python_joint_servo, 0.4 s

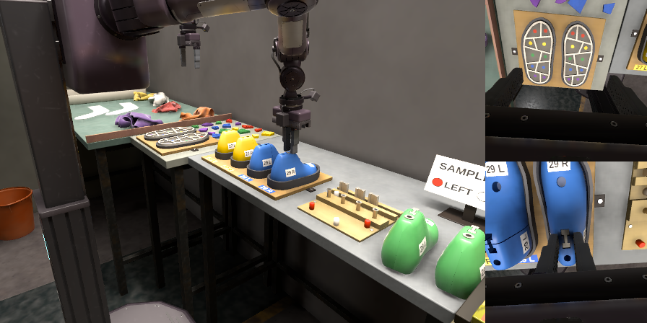R joints 101 50 -122 101 -64 1 -41, 482 -256 123, 5 1 -100, 2 -100 -1, 19. L joints 143 51 -143 98 -79 29 125, 482 358 328, 0 0 -100, 0 -100 0, 110. Torso joints 872. Base. Camera -178 -926 430, 55 76 -35, 81 -59 0
right.servo_j([1.767, 0.866, -2.121, 1.767, -1.112, 0.013, -0.709])
right.gripper.move(0.019)
left.servo_j([2.502, 0.892, -2.489, 1.707, -1.383, 0.506, 2.175])
left.gripper.move(0.110)
torso.move(0.872)
base.move(0.000, 0.000, 0.000)

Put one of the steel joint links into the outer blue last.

right.servo_j([1.783, 0.873, -2.112, 1.777, -1.133, 0.021, -0.706])
left.servo_j([2.503, 0.892, -2.489, 1.708, -1.383, 0.506, 2.176])
